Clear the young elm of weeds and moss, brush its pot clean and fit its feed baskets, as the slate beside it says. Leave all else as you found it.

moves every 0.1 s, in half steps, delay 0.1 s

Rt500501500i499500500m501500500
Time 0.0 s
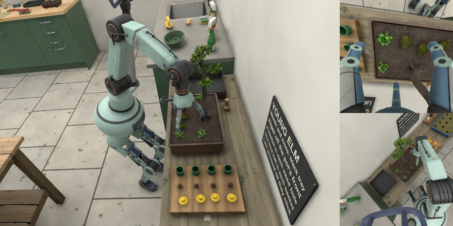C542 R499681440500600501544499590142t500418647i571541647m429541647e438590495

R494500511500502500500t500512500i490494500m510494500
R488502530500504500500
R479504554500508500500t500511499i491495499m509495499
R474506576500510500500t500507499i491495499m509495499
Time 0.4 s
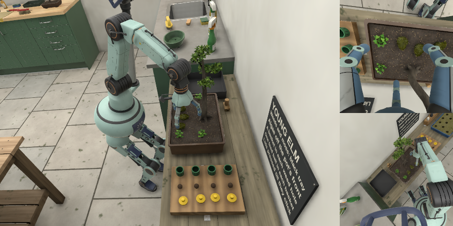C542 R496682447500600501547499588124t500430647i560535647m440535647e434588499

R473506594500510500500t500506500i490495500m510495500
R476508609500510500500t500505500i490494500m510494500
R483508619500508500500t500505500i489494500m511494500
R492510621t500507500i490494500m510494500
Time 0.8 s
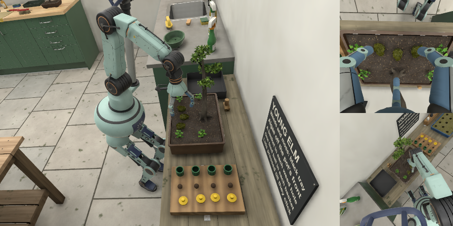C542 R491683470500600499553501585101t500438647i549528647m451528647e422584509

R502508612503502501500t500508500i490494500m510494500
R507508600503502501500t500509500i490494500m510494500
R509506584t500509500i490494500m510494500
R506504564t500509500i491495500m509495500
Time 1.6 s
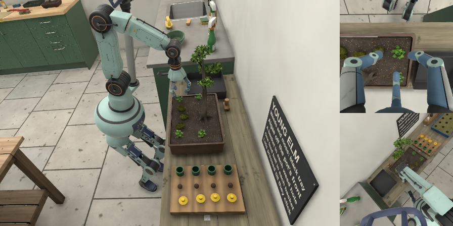C542 R492685497500600500554500584060t500459647i532518647m468518647e416583511

Rt500505500i499500500m501500500
R499510503t500511498i490494497m510494497
R497526508t500500501i507504502m493504502
R495536509
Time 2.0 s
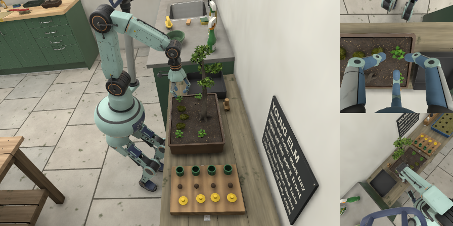C542 R492688497500600500554500584043t500467645i524514645m476514645e417583510

R496540506
R497540504
R499540503
R500538500
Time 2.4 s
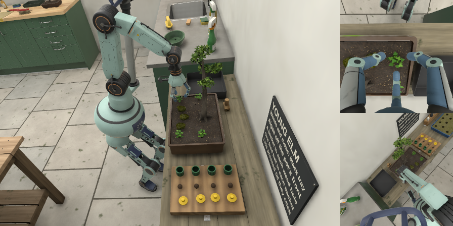C542 R491697498500600500554500584055t500464647i531518647m469518646e422584509

R500534500
R500522500
R500510500
hold
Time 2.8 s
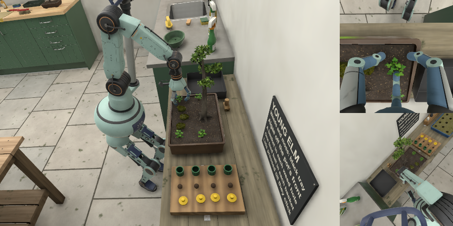C542 R491702498500600500554500584056t500464647i531518647m469518647e425584509

Rt500501500i499499500m501499500
Rt500512500i490494500m510494500
hold
Rt500512500i490494500m510494500
Rt500512500i489494500m511494500
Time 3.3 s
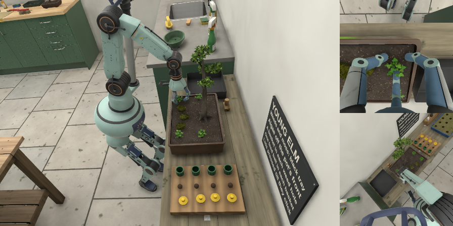C542 R491702498500600500554500584037t500474647i523513647m477513647e425584509

Rt500512500i489494500m511494500
Rt500502499i497498499m503498499
Rt500505498i494496497m506496497
Rt500508496i490494495m510494495
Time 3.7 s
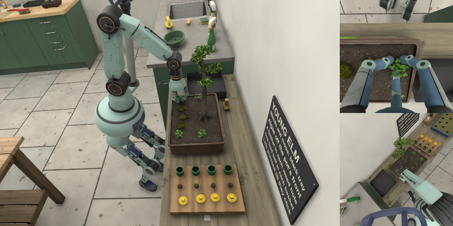C542 R491702498500600500554500584017t500483646i514508646m486508646e425584509

Rt500511497i489494495m511494495
Rt500502502i499500502m501500502
Rt500497501i501501501m499501501
Rt500500499i497499498m504498498
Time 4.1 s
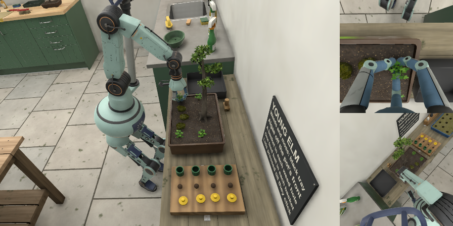C542 R491702498500600500554500584006t500489646i510505645m490506646e425584509

Rt500504496i493496495m508495495
hold
Rt500505498i493496497m508496496
Rt500504499i493497497
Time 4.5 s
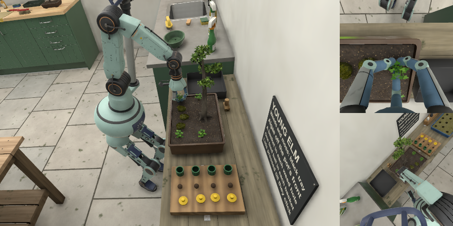C542 R491702498500600500554500584004t500490644i509504644m491505644e425584509

hold
hold
R500496500i492497496
R500478500
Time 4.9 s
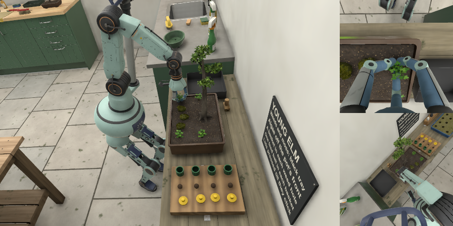C542 R491702498500600500554500584004t500491644i509504644m491505645e425584509

R499460498t500503499
R500448500
R502446504499498498500
R511460515500496500500
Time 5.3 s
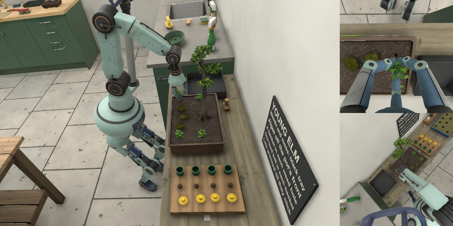C542 R491691499500600500554500584003t500491644i508504644m491505645e418583510

R525478530500494500500i493498496
R543494550500488500500
R557502570500484500500m509497495
R568506585502480499500
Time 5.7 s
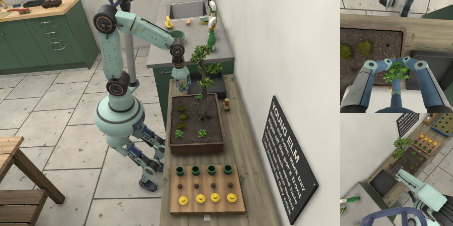C542 R500689509500600499547501588003t500491644i508504644m491505645e424584509

R577506594502478499500
R582506599502478499500m508497496
R582506601502478499500
R582506601502476499500
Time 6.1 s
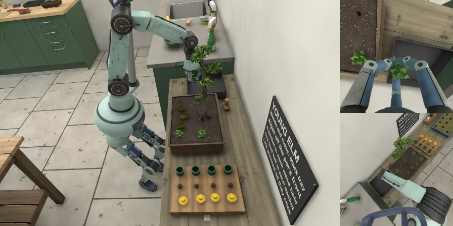C542 R517690530500600500531500595003t500491644i508504644m491505644e441589513

R580508600502476499500i492498497
R580508600501478497500
R579508598501478497500
R571514586502480499500i492498496m509498496
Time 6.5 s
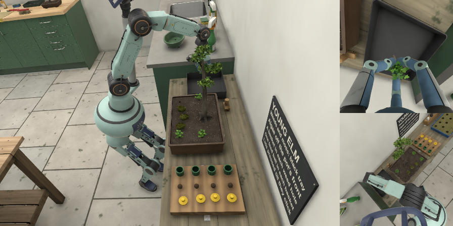C542 R535691552500600499514501599003t500491644i508504645m491505644e459598523

R561526573502482499500
R543552550502488499500
R525574530501494497500
R510582513
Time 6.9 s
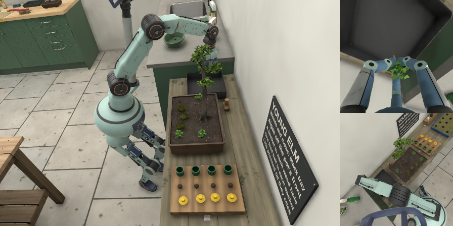C542 R545702564500600500505500600003t500491644i508504645m491505645e470609531

R503578501t500502499
R499562498502500499500
R499544498i494499497m507498497
R499528498t500501500i498500499m502499499
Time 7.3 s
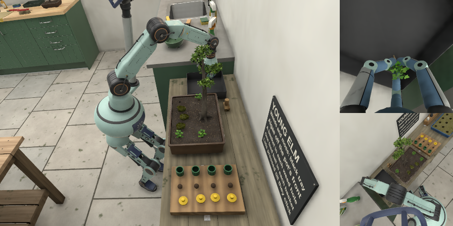C542 R545716564500600500505500600003t500491644i508504645m491505645e474613532

R500516500t500499500i501501500m499501500
R500510500t500496500i503502500m497502500
R500510500t500499500i501500500m499500500
Rt500498500i502501500m498501500
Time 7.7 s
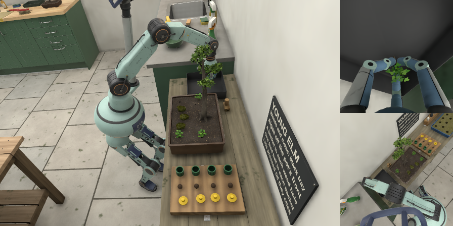C542 R545718564501600500505500600008t500488645i510506644m489506645e475614533

Rt500490501i509505501m492505501
Rt500473501i520512502m480512502
Rt500473501i521512502m480511502
Rt500484501m485508501
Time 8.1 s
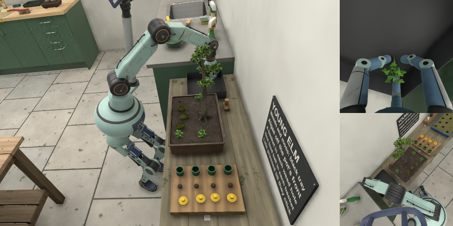C542 R545718564501600500505500600045t500466646i525514646m475515647e475614533

Rm493504500
hold
Rt500501500
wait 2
R500478500
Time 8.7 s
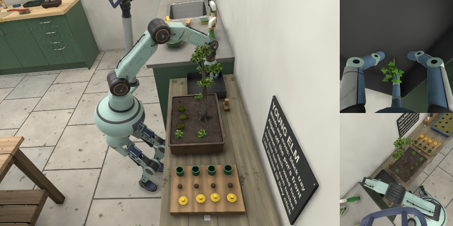C542 R545718564501600500505500600059t500462647i532519647m468519647e475614533

R500452500
R500424500
R500408500
R497404493
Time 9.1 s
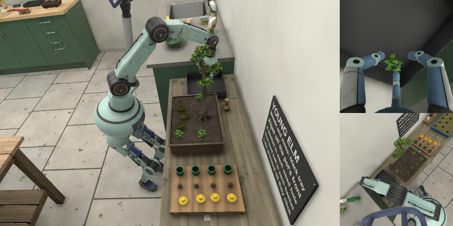C542 R545706564501600500505500600059t500462647i532519647m468519647e470609531

R492412482499504498500i499499500m501499500
R480434458500510496500t500504499i494497499m505497499
R470460432501516493500t500501500i499500500m501500500
R460480410500522491500t500504500i495498499m505498499
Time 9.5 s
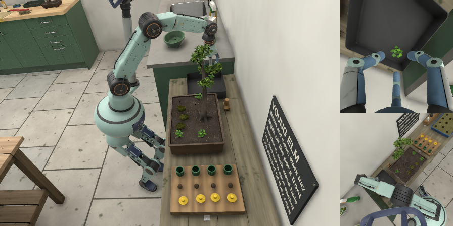C542 R542689557504600501510499600054t500464646i530517646m470517646e461600525

R452490392499524489500t500500501i502501500m499501500
R447492386499526489500
R446492384499528489500
R447494386499528489500t500499500
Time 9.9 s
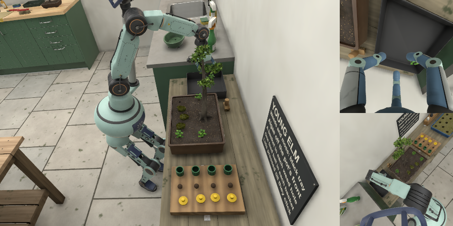C542 R531687534512599500529497596054t500465647i530518646m470518646e444590514

R449494387499526487500
R452492392499526489500
R456494406500522491500
R466496428498516492500
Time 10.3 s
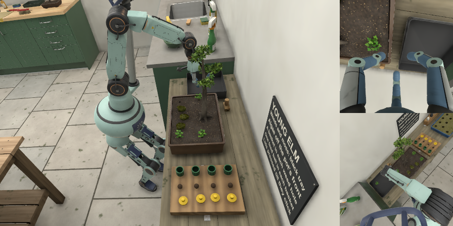C542 R520685510521598497547493588056t500464647i531518646m470518646e428585509

R476496449497512495500
R490498474497508499500
hold
hold
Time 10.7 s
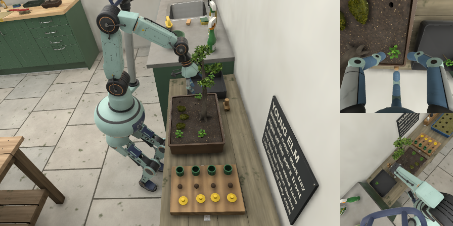C542 R516685500524597494553492584056t500464647i531518646m470518646e424584509

hold
R505516496
R509532491502500499500
R509540491
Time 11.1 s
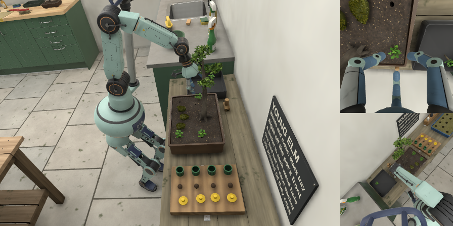C542 R517687500524597494553492584056t500464647i531518646m470518646e427585509

R506540495
R504540498
R500538500
R500534500
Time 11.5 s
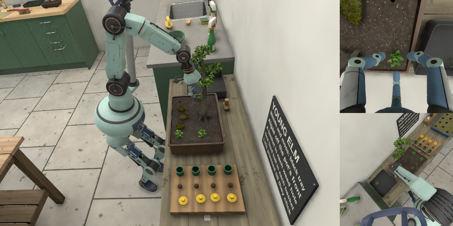C542 R518696499524597495553491584056t500464647i531518646m470518646e432586508

R500528500
R498518501
R500506500
hold
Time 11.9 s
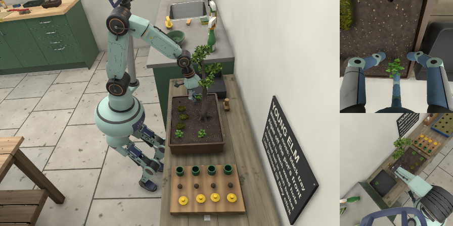C542 R518701499524597495553491584055t500464647i530518646m470518646e435587508

Rt500507500i496498501m504497501
Rt500513500i491495501m509494501
Rt500513499i491494500m510494500
Rt500513500i489494500m505497500
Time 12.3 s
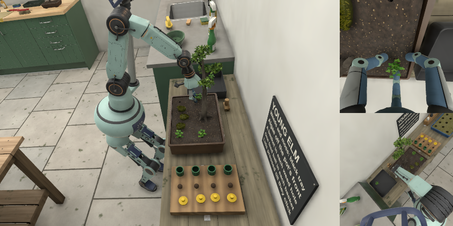C542 R518701499524597495553491584038t500475647i524514647m476514647e435587508

Rt500512500i489494500m497502500
Rt500511500i490494500m495503500
Rt500506500i495497500
Rt500503500i495497500
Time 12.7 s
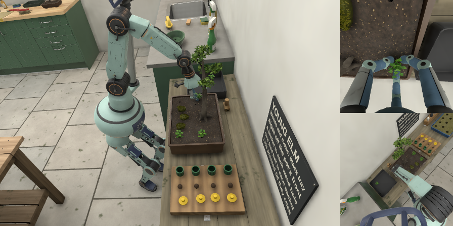C542 R518701499524597495553491584023t500488647i513508647m474515647e435587508

Rt500503499i496498498m507496499
Rt500501500i497498500m505497500
Rm511494500
Rm510494500
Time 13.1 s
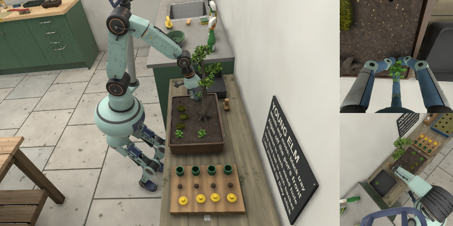C542 R518701499524597495553491584016t500489647i510506647m479512647e435587508

Rm511494500
Rt500502499i496498498m502499498
Rt500507497i491495495m503498496
Rt500508497i490495495m503498496
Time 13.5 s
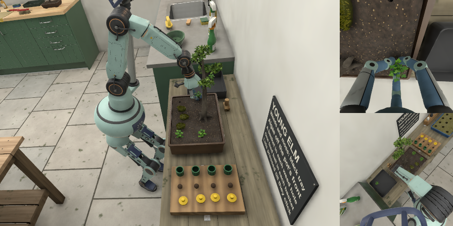C542 R518701499524597495553491584008t500490646i508505646m486508645e435587508

Rt500507497i492495495m504498497
Rt500507496i491493494m506497497
hold
hold
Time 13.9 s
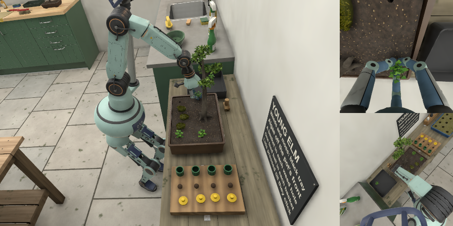C542 R518701499524597495553491584005t500492646i507506646m487507644e435587508

R500480500
R500462500m504498498
R500452500
R503450501
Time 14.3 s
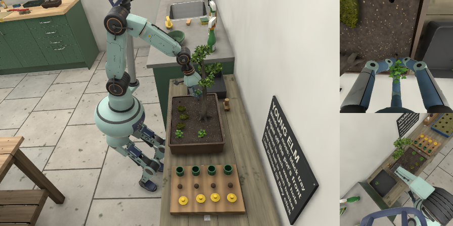C542 R518694499524597495553491584004t500492645i507505645m488507643e431586508

R508460512501500502500t500505498i493493496m501500500
R515478526501500506500t500504498i496494497m499501501
R526494545502500508500
R538504562502500510500
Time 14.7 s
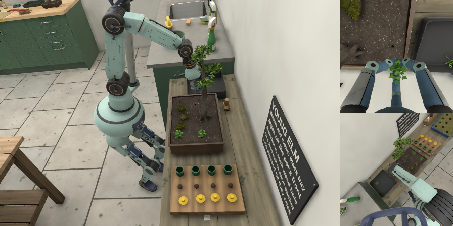C542 R521689505520598495554493584004t500493645i506505645m488507644e432586509

R546508580504500514500t500502499i499495498m497502501
R555510594505500515500i498495498m498502501
R558510601503500516500m499501500
R557512599503500516500t500503499i496497498m501499499
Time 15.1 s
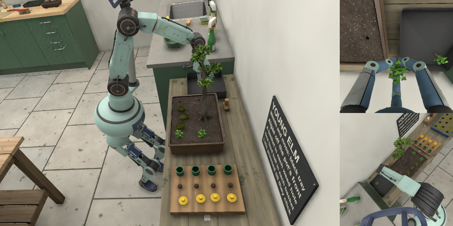C542 R533690524509600497554497584005t500493645i506504645m486508645e449593513

R547522582504500514500i495497498m503498499
R537538564504500509500t500504498i494496496m503498498
R523558540504500505500t500505497i493495495m504497498
R512576521504500503500t500506497m505497498
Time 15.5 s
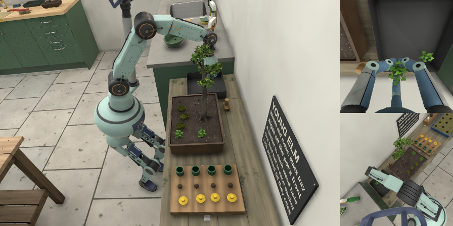C542 R541699539500600500554500584003t500493645i505504645m487507644e463601519

R504578509t500504498i495495496m503498499
R501570502t500503499i496496498m501499500
R500556500t500504498i495495497m503499499
R500542500t500503499i497497498m501499499
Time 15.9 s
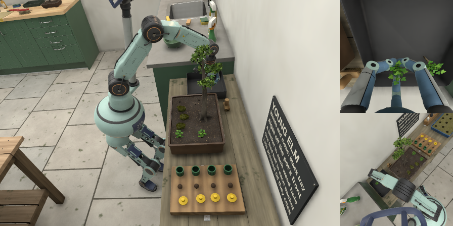C542 R541714540500600500554500584003t500493645i505504645m487508644e469607521

R500524500t500501500i499499499m501500500
R499514498t500499500i501500500m499500500
R499508498t500497500i502501500m497501500
R500506500t500500499i500500499m500500499
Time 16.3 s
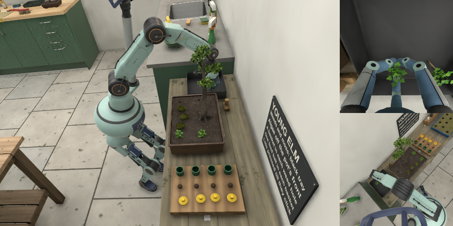C542 R541718540500600500554500584006t500492645i506505645m486508644e471608521

R500504500t500499500i501501500m499501500
Rt500489500i510506500m492505501
Rt500475501i522512501m480512502
Rt500474501i524512501m480512502
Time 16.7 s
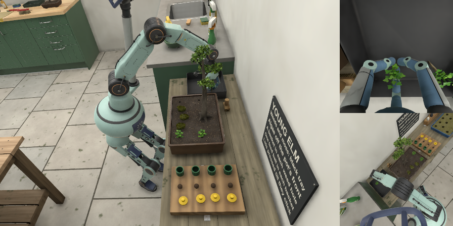C542 R541719540500600500554500584025t500481646i514510645m479512645e471608521

Rt500482501i518509501m487507501
Rm496502501
Rt500497500
hold
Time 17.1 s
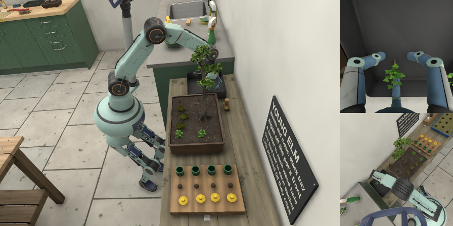C542 R541718540500600500554500584059t500463647i532519646m467519647e471608521

hold
R500478500
R500452500
R500424500
R499406498
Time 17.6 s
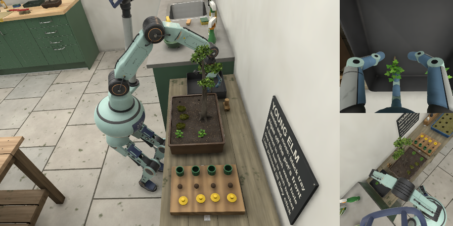C542 R541711540500600501554500584060t500462646i532519646m467519647e467605520

R493404494
R484414485m501499499
R469438466t500504499i495497499m506497498
R449462447499500498500t500501500i500500501m501500500
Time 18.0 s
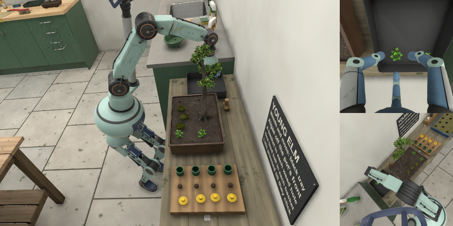C542 R539691537501600501554499584059t500462646i532519646m468519646e458598517

R428480427t500503499i496498499m504498499
R415488414499500498500t500500501i501500501m499501501
R413492408498500496500
R410494407
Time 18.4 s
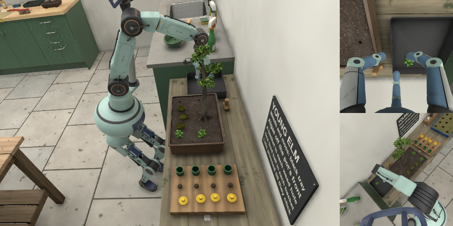C542 R523687521503600501554498584054t500465646i530517646m470518646e439589511

R410494407497500499500
R412494406497500499500
R416494400499500498500
R427494395
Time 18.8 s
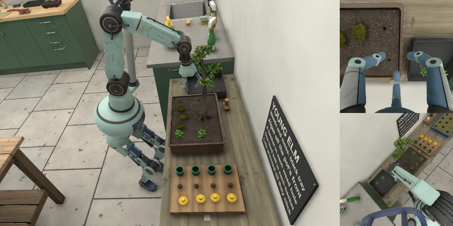C542 R503686500506600500554497584055t500464647i531518647m469518647e421584510

R442496390497500499500
R456498382
R470498375
R484498371
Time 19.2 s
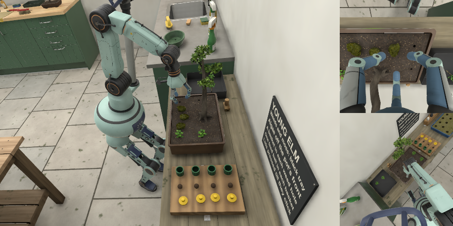C542 R491685476507600500554496584055t500464647i531518647m469518647e419583511

R494500370
R501500369
R500502378498500505500
R499502390498500510500
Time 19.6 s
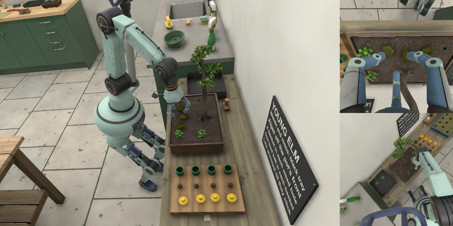C542 R489685448507600500554496584055t500464647i531518647m469518647e430587502

R500502414498500510500
R501502440497500508500
R501500469498500505500
hold
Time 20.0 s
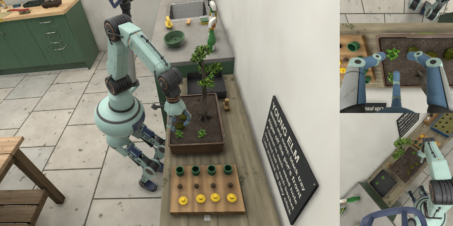C542 R489685432500600500554500584055t500464647i531518647m469518647e436591493

hold
hold
R500518500
R499534498
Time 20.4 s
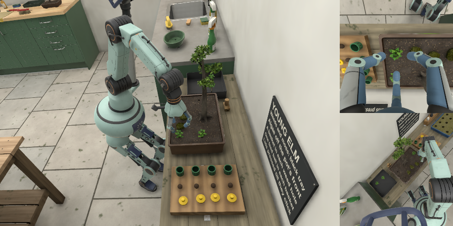C542 R489685431500600500554500584055t500464647i531518647m469518647e437591493

R499540498
R499540498
R500542500
R500540500
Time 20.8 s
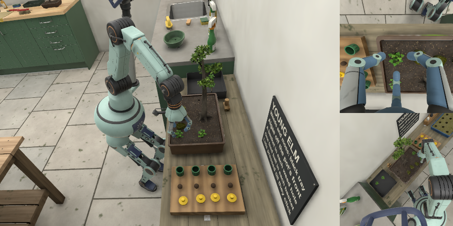C542 R489694431500600500554500584055t500464647i531518647m469518647e439593490

R500536500
R500530500
R500518500
hold
